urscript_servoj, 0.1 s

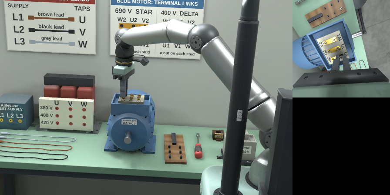R joints -59 42 -9 64 6 75 -24, 411 519 243, 0 0 -100, -96 27 0, 9. Torso joints 514. Camera -1182 352 800, 94 5 -34, 6 -100 4
servoj([-1.0341, 0.7288, -0.1569, 1.1101, 0.1080, 1.3097, -0.4136])
rq_move(234)
set_torso([0.514])

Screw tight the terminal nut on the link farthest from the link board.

servoj([-1.0846, 0.7359, -0.2518, 1.1099, 0.1734, 1.3149, 0.0601])
rq_move(255)
